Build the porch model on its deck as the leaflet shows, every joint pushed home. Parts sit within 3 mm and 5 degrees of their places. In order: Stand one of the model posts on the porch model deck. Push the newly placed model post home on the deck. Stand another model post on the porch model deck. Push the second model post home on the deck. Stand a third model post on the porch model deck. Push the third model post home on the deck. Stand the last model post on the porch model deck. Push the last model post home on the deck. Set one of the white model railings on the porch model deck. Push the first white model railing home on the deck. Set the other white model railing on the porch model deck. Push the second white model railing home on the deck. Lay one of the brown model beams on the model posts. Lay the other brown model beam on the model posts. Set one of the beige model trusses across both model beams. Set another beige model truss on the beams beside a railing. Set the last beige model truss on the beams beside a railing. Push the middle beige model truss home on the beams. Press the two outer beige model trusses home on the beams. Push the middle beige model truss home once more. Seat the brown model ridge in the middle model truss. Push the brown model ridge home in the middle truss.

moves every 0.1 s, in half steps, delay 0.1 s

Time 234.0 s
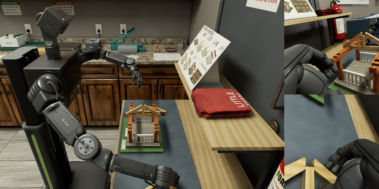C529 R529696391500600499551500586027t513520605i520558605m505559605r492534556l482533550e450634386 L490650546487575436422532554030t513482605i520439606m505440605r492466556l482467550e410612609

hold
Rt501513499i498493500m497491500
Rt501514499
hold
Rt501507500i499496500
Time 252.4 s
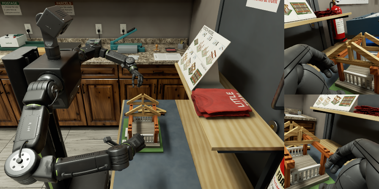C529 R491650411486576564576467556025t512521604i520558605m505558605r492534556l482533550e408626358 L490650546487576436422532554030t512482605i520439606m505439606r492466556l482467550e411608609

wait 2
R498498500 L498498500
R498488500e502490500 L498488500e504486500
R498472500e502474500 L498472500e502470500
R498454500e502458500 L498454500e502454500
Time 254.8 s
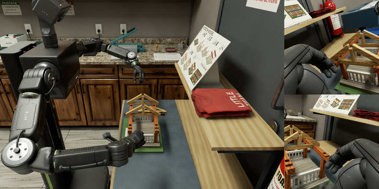C529 R491647411485576564577468556025t512521604i520558605m505558605r492534556l482533550e408618361 L495647546488588454430526566030t512482605i520439606m505439606r492466556l482467550e418600607

L546622502540516486500
R496502500 L546624502540516484500e564550458
L544624500540516484500e560546456
L542620500540516484500e554542454
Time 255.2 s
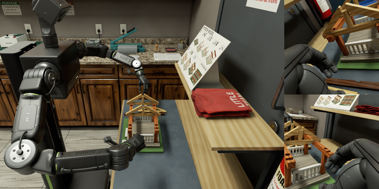C529 R491650411485576563576468556025t512521604i520558605m505558605r492534556l482533550e408619361 L502666548491596473437516576030t512482605i520439606m505439606r492466556l482467550e426607602

R498498500 L536614500538516486500e550544452
L528592500530512488500e538538458
L516566500522508490500e526526470
L508536502
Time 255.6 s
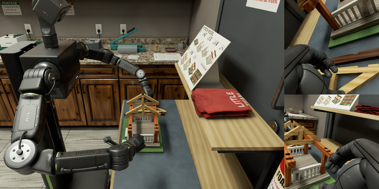C529 R491650411485576563576468556025t512521604i520558605m505558605r492534556l482533550e408619361 L509686548498600495446503584030t512482605i520439606m505439606r492466556l482467550e435615594

L502516502
hold
L498500500
hold
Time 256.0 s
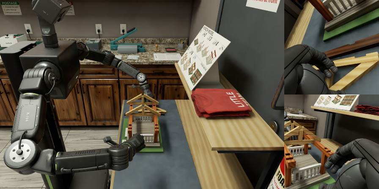C529 R491650411485576563576468556025t512521604i520558605m505558605r492534556l482533550e408619361 L510691548500600500447500585030t512482605i520439606m505439606r492466556l482467550e436617592

hold
L498504500
L498512500
L498520500
L498526502
L496524502
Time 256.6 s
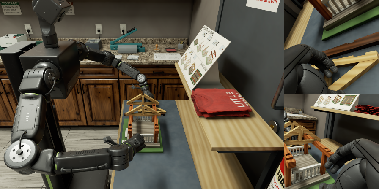C529 R491650411485576563576468556025t512521604i520558605m505558605r492534556l482533550e408619361 L510693549500600500447500585030t512482605i520439606m505439606r492466556l482467550e437618591

L498520500
L498512500
hold
hold
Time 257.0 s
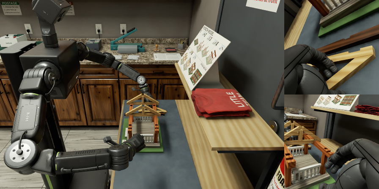C529 R491650411485576563576468556025t512521604i520558605m505558605r492534556l482533550e408619361 L510696548500600500447501585031t512483605i520439606m505439606r492466556l482467550e437620590

Lt500499500
hold
Lt500499499
Lt502486500i498507501m498509500
Lt502485500
hold
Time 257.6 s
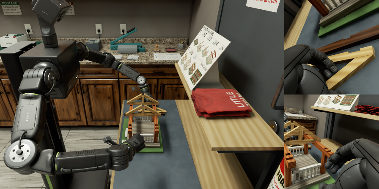C529 R491650411485576563576468556025t512521604i520558605m505558605r492534556l482533550e408619361 L511696548501600500447501585022t513477605i519441607m504443606r492466556l482467550e437620590

Lt501493499
hold
Lt500496499i500502499m500503499
Lt499497499m500504499
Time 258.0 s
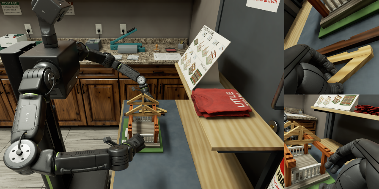C529 R491650411485576563576468556025t512521604i520558605m505558605r492534556l482533550e408619361 L511696548501600499447501585014t514471605i518443607m503446606r492466556l482467550e437620590

Li500501500
hold
hold
L496500504
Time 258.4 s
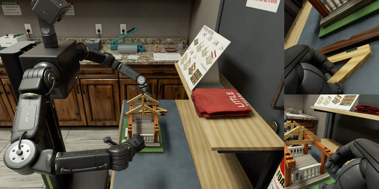C529 R491650411485576563576468556025t512521604i520558605m505558605r492534556l482533550e408619361 L511696548501600499447501585014t514471605i519442607m503446606r492466556l482467550e437620590

L496492504
L498480504
L498466502
L498462500
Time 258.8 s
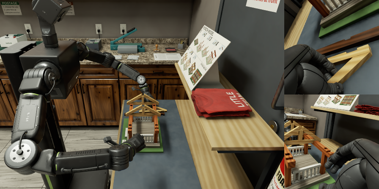C529 R491650411485576563576468556025t512521604i520558605m505558605r492534556l482533550e408619361 L510694549500600500447500585013t514471605i518443607m503446606r492466556l482467550e436618591

L498466500
L498480500i499503500
L498490500i499504500
Li499505500
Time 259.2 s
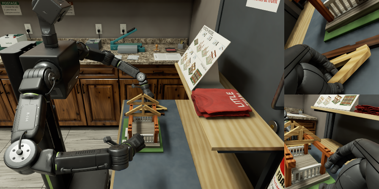C529 R491650411485576563576468556025t512521604i520558605m505558605r492534556l482533550e408619361 L510689549500600500447500585013t514471605i518444607m503446607r492466556l482467550e436616593

hold
hold
hold
L500476504
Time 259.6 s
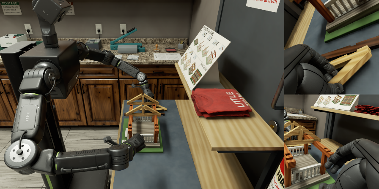C529 R491650411485576563576468556025t512521604i520558605m505558605r492534556l482533550e408619361 L510689549500600500447500585013t514471605i517445608m503447606r492466556l482467550e436616593

L502448506
L506412502
L508386494e502448522
L508370482
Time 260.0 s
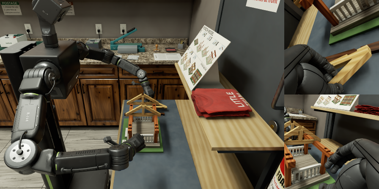C529 R491650411485576563576468556025t512521604i520558605m505558605r492534556l482533550e408619361 L511680549500600500447500585013t513472605i517445608m503447606r492466556l482467550e435611596

L506366470
L504374460500498504500
L504386452500494508500
L504400450500486512500
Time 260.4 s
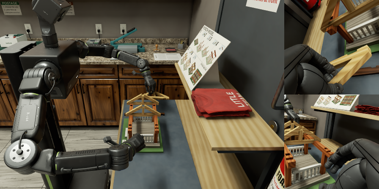C529 R491650411485576563576468556025t512521604i520558605m505558605r492534556l482533550e408619361 L512657544500600500446500584013t513472605i517445608m503447606r492466556l482467550e437603597

L504414448500480516500
L504428450500472522500
L502440452498468526500
L502448454498464530500e542478472
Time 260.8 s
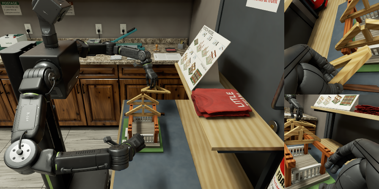C529 R491650411485576563576468556025t512521604i520558605m505558605r492534556l482533550e408618361 L513643535489599500437493577013t513472605i517445608m503447606r492466556l482467550e443599594

L502452454498464530500e546472468
L502452454500464530500e544476466
L502454450500464530500e544470464
L502456450500462530500e544460462
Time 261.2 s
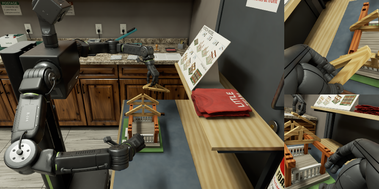C529 R491650411485576563576468556025t512521604i520558605m505558605r492534556l482533550e408619361 L513635527472596495424481562013t513472605i517445608m503447606r492466556l482467550e450594589

L502458448500462530500e540446464
L500460448500462530500e540438462
Re502506502 L500462448500462530500e536436458
L500464448500462530500e534440456
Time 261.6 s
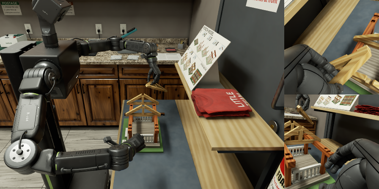C529 R491650411485576563576468556025t512521604i520558605m505558605r492534556l482533550e408619361 L513628517457589487417466544013t513472605i517445608m503447606r492466556l482467550e457585583

L500466446500464530500e532440452
L498470446500464530500e528438450
L498472446500462530500e528442446
L500472446500462530500e524450446
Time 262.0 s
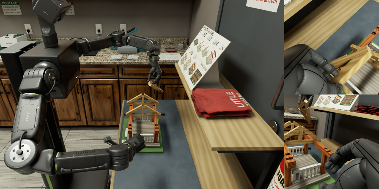C529 R491650411485576563576468556025t512521604i520558605m505558605r492534556l482533550e408619361 L513622508445580476417451525013t513472605i517445608m503447606r492466556l482467550e462574575

L500474446500462530500e522462446
L498478446498464530500e520464446
L496480446498462530500e518470448
L496482446500462530500
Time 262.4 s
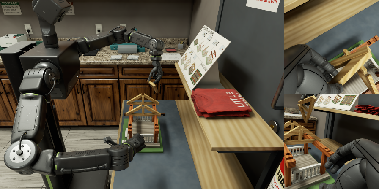C529 R491650411485576563576468556025t512521604i520558605m505558605r492534556l482533550e408619361 L513618499439571464422438509013t513472605i517445608m503447606r492466556l482467550e465569568

L496486446500462530500
L496488446500464528500
L496492448500464530500
L496494448498462530500
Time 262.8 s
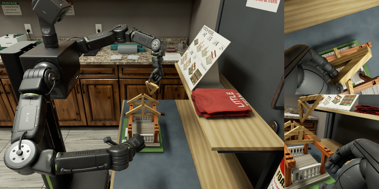C529 R491650411485576563576468556025t512521604i520558605m505558605r492534556l482533550e408619361 L513615487437558449436423492013t513472605i517446608m503447606r492466556l482467550e468566558

L494496450498462530500
L494500450500462530500
L494502452500464530500
L494506452500464530500e510508462
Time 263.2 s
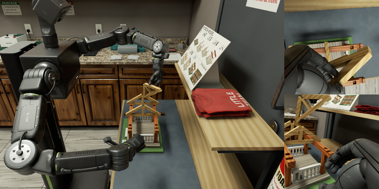C529 R491650411485576563576468556025t512521604i520558605m505558605r492534556l482533550e408619361 L513614479440548436452414481013t513472605i517446608m503447606r492466556l482467550e470568553

L494508454498462530500e508508468
L494512456500462530500
L494514458500462530500
L494516460500462530500
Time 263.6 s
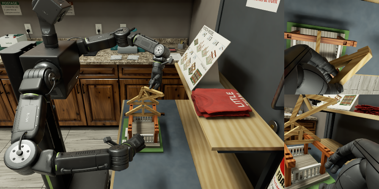C529 R491650411485576563576468556025t512521604i520558605m505558605r492534556l482533550e408619361 L513616469449536422477407472013t513472605i517446608m503447606r492466556l482467550e472569547

L492520462498464530500
L492522464498464530500
L492526466500462530500
L492530468500462530500e508544490
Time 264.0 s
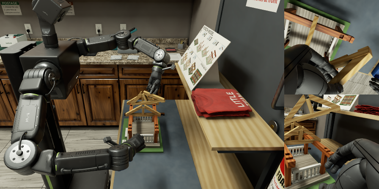C529 R491650411485576563576468556025t512521604i520558605m505558605r492534556l482533550e408619361 L512619461462528412500405470013t513472605i517446608m503447606r492466556l482467550e473573544

L492534470500462530500
L492542472498464530500
Re502504502 L492550474498464530500e504558494
L492560476500468528500e502572492
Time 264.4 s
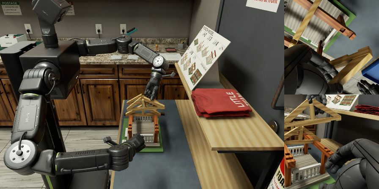C529 R491650411485576563576468556025t512521604i520558605m505558605r492534556l482533550e408619361 L512624456476523406521406472013t513472605i517446608m503447606r492466556l482467550e473579543

L494568478500472522500
L494570482500480516500
L496570486500486510500
L496558492500492506500
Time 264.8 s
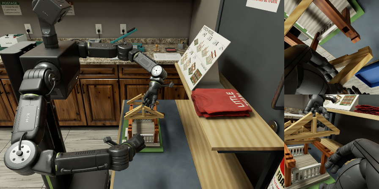C529 R491650411485576563576468556025t512521604i520558605m505558605r492534556l482533550e408619361 L512636452489520403539411477013t513472605i517446608m503447606r492466556l482467550e474590542

L496544496
L496524500
hold
hold
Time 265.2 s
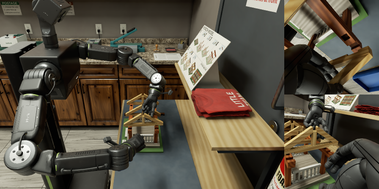C529 R491650411485576563576468556025t512521604i520558605m505558605r492534556l482533550e408619361 L512644450492520402542412479013t513472605i517446608m503447606r492466556l482467550e473595540

hold
L498498502
hold
L498502502498500502500
L500508502496498506500
L500512502494498508500
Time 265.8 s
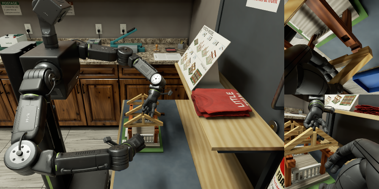C529 R491650411485576563576468556025t512521604i520558605m505558605r492534556l482533550e408619361 L512645450492519402543412479013t513472605i517446608m503447606r492466556l482467550e473596540

L502512504494498508500
L500508504
hold
L498500502
